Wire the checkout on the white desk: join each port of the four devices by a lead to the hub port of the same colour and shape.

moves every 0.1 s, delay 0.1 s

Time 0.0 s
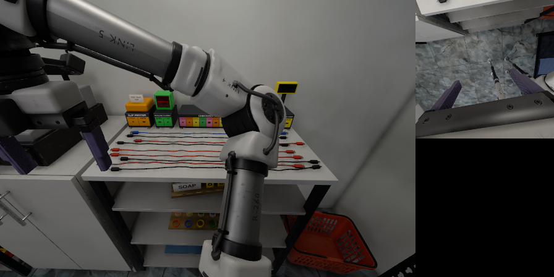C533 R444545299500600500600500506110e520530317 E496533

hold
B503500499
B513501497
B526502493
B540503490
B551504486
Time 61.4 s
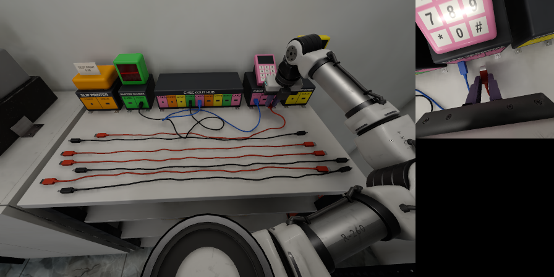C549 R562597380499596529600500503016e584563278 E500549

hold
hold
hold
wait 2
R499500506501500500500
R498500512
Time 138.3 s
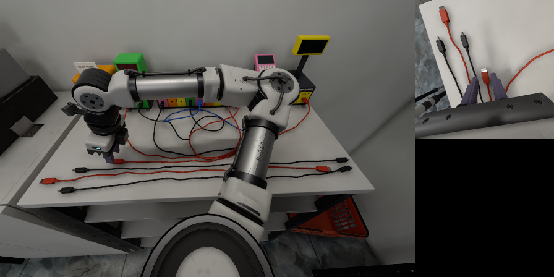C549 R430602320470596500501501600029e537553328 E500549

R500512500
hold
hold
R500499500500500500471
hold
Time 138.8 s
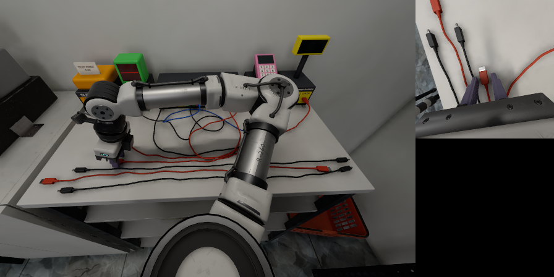C549 R430606320471596500500501600029e537554328 E500549

hold
hold
hold
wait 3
R502488500500501500500e501492497
R505475500500503500500e505485493
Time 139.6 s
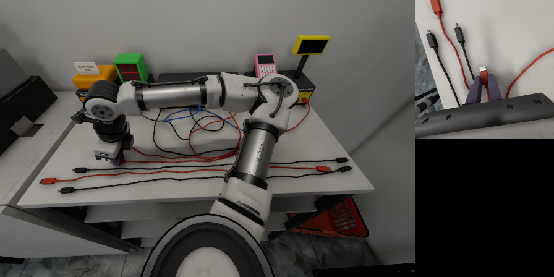C549 R430606320471596500500501600016e537554328 E500549

R511464503500507500500e510481489
R517462507500511500500e515482485
R525467512500515500500e522486482
R531477516500518500500e527490479
R534486519500520500500e529492477
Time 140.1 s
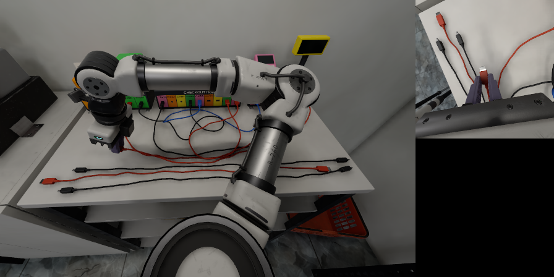C549 R437590323471596504515500599016e543546322 E500549

R535490520500520500500e528495477
R535491520500520499500e525507484
R536492521500521499500e523511486
R536494523500521500500
R537495524500521500500
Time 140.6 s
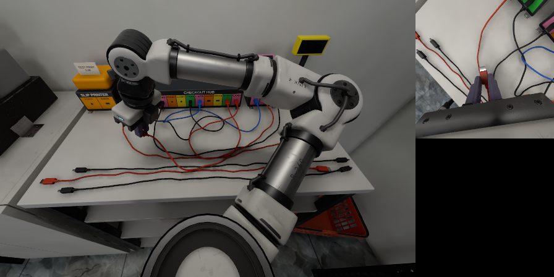C549 R456584334475596515551500586016e559547311 E500549

R537496525500520500500
R537498526500520499500e518496478
R538500528500521499500e516496479
R538501529500521500500e514497481
R539503531500521500500e513499483
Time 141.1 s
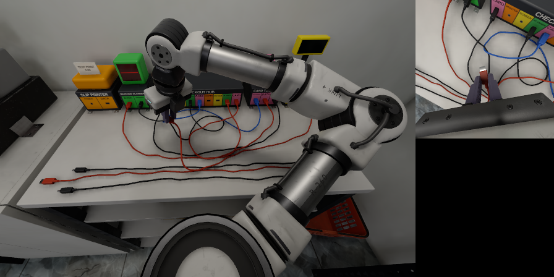C549 R473583345481596522576500565016e567547302 E500549

R540505532500520500500
R540507534501520499500
R540509535501521500500
R539512536500520500500e504501494
R539515535500519500500e503502496
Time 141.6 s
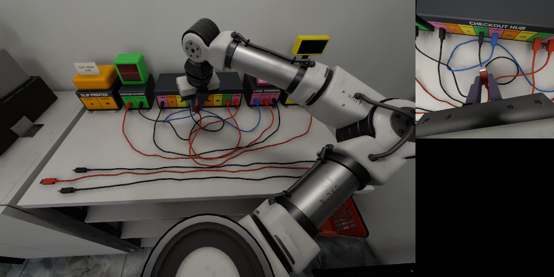C549 R495587363490596528595501531016e572548295 E500549

R535519533500517499500e502504500
R530522530501514500500e502508502
R523520524501510500500
R517516517500507500500
R508508509500504500500
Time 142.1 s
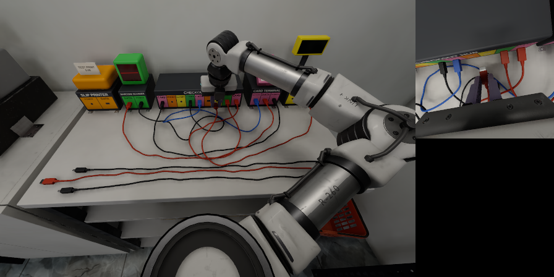C549 R510595377497596529600500508016e573551295 E500549

R503503503
R500500500
hold
hold
hold
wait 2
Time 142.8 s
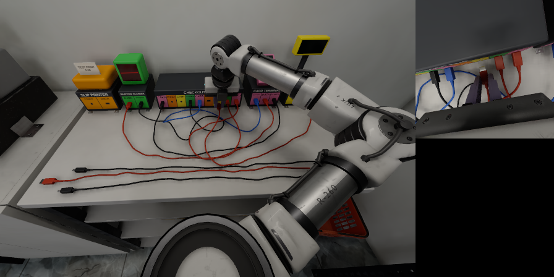C549 R512598379498596529600500504016e573552296 E500549

R499500506
R499500512501500499500
R499500513
R500500511502500500500
R499500509
R499500510502500501500
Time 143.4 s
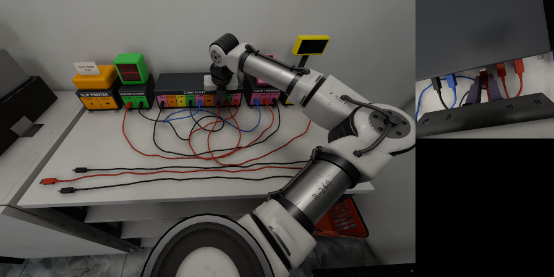C549 R512598383499595530600499504016e571552299 E500549

R499500511503500500500
R499500511
R499500510503500500500
hold
hold
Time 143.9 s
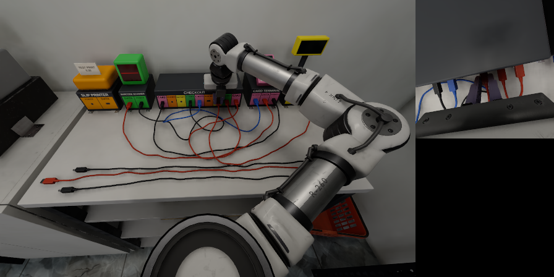C548 R511598386500596529600499504016e570553301 E500549

R499500506503499501500
R499500504502499501500
R499500501501499501500e501497497
R499499499500500500500
hold
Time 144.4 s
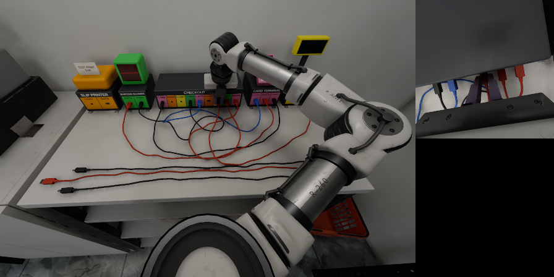C549 R512598385499596529600500504016e570552300 E500549

R499499499
hold
hold
R499499499500499501513
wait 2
R499499498500500500500
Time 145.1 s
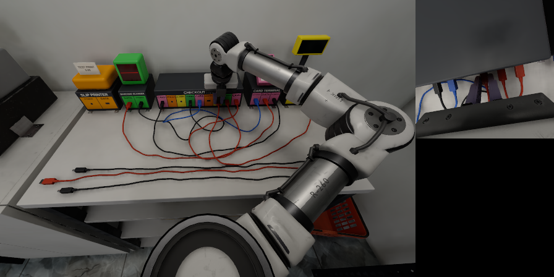C549 R511598385499596529600500504016e570552300 E500549

hold
hold
hold
hold
R501491493500503500500
R504481484500508500500
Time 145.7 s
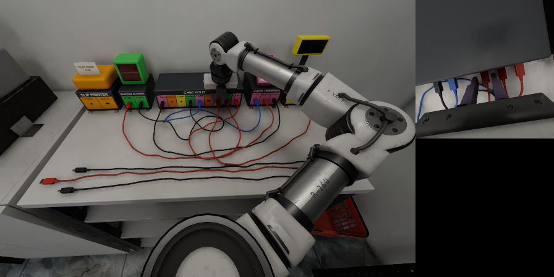C549 R511597385499596529600500504029e570552300 E500549

R513473474500514500500
R524474469500518500500
R536483468500520500500e516493467
R544493470499520500497e518499464
R549499472499521500500e518500461
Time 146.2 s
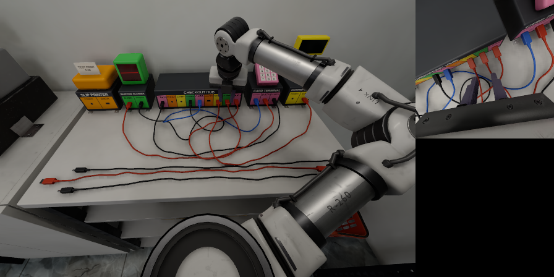C549 R522587371507595529597500477029e577546285 E500549

R550499472499521500500e515498460
R550499472500521500500e513498459
R550500472500521500500e511498459
R550499472500521499500e508498461
R550499472499521500500e506498462
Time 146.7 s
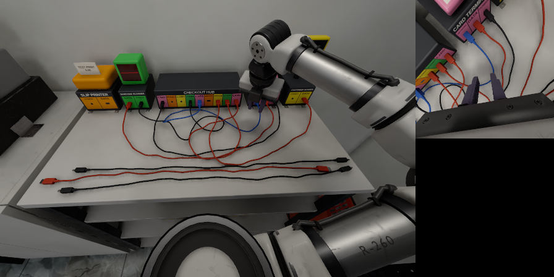C549 R547587357516596525583500444026e583546265 E500549

R549499471499521500500
R550499471500521500497
R550499471500521499500
R549499472500521500500e500499468
R549500472500521500500e498497471
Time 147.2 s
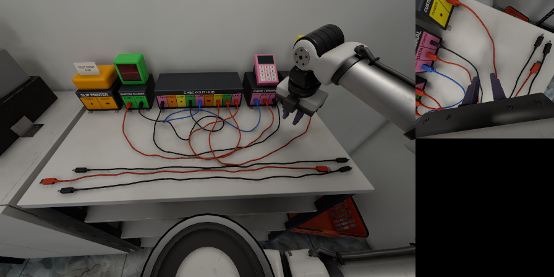C549 R569586344523596518560500420023e585546250 E500549

R549502472500521500500e498499473
R547507472499521499500e499504476
R545512472499521500500e499505478
R542518473500520500500e499507480
R539522475500519500500e500508482
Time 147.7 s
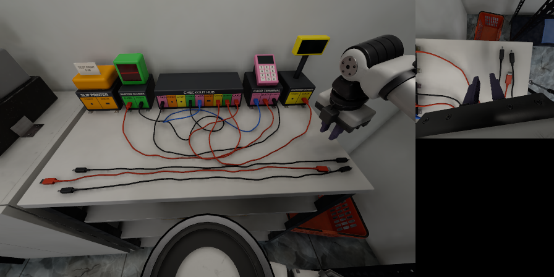C549 R595589328528596507524500403023e584548235 E500549

R530522481500515499500
R521517487500511499500
R510510493
R503504497500502500500
hold
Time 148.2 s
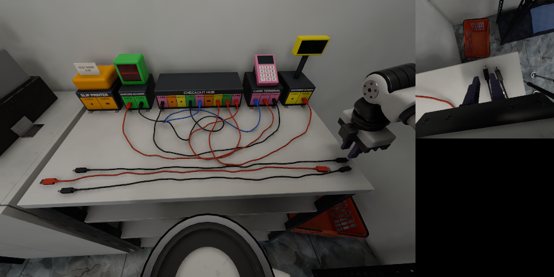C549 R607598321529596501504500400023e585551231 E500549

hold
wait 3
R501510500
R501520500500499500500
R501523500
R500518500
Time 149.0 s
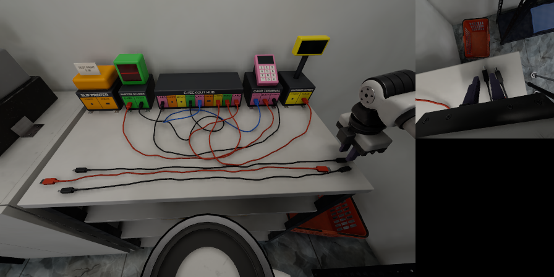C549 R607603321529596501505500400023e586554230 E500549

R500510500e500502499
R500504500
hold
R500500500500500500477
hold
hold
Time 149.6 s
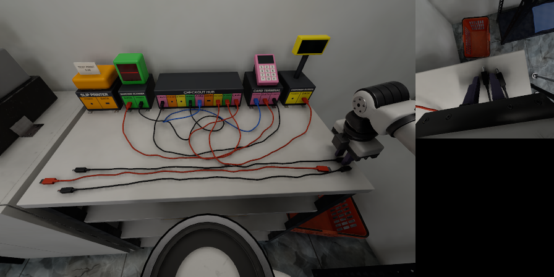C549 R607606321530596501505500400023e586555230 E500549

hold
hold
hold
hold
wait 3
R497489500500498500500
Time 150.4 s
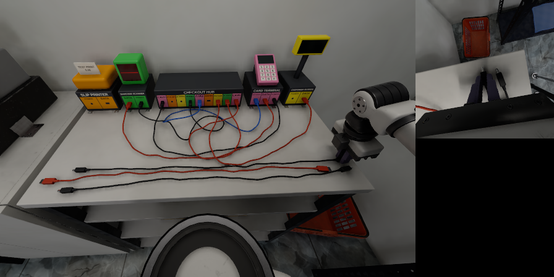C549 R607606321529596501505500400011e586555230 E500549

R495477502500495500500
R493468506500490500500
R492468510500486500500e497487503
R493476514500482500500
R495485518500481500500
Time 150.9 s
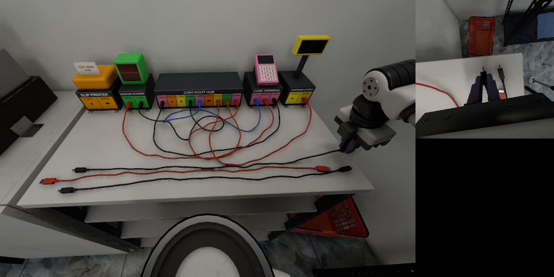C549 R604593324529596507524500403011e585550231 E500549

R496492520500480500500
R496494520500481500500
R496494520500480500500
R496494521500480500500e502501511
R495495523500480500500
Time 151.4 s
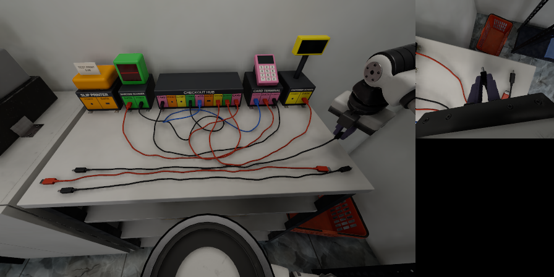C549 R602590334525596515552500415011e586552236 E500549

R495496524500481500500
R495497525501481500500
R495499526501481500500
R494500527500480499500
R493500529500480499500e501502523
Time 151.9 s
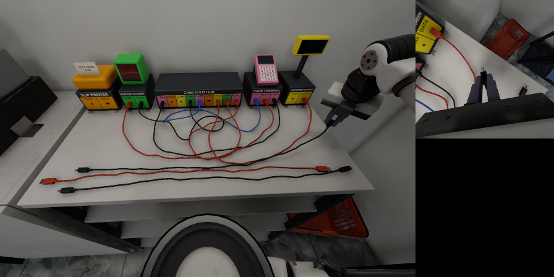C549 R599588346518596523578500437011e587554244 E500549

R493501530500480500500
R493503531500481500500
R492504532500480500500
R492506534501480500500
R492507535501481500500e498508531
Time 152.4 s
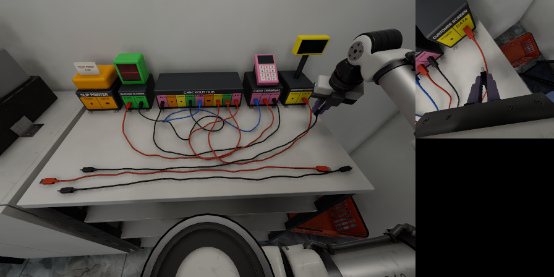C549 R595590363508596528596500471011e588558260 E500549

R492509535500482500500e496506532
R492512535500482499500e495508532
R493515533501483500500e495511530
R494515527501487500500e495509524
R496513519500491500500
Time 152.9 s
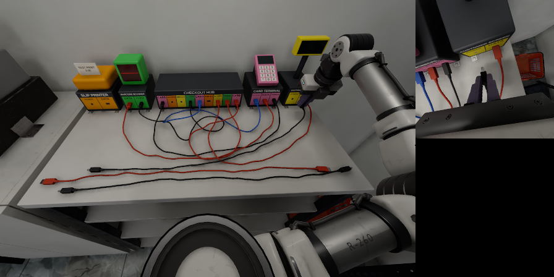C549 R592596379500596530600500498011e586562273 E500549

R497507511
hold
hold
hold
hold
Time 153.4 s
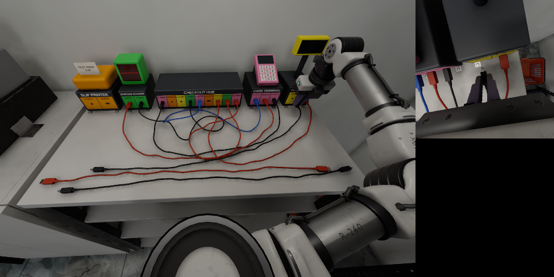C549 R591598383499596529600500504011e585564278 E500549

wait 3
R500500506500499500500
R500500512501499500500
R499501514
R499501511502500500500
R500501509502500500500
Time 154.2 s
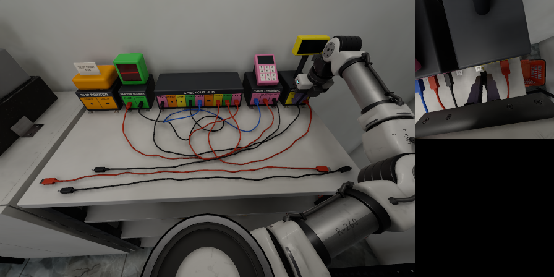C549 R591598387498595530600500505011e583564282 E500549

R500500510502500500500
R500500511502500500500
R499500511503500500500
R500501509
hold
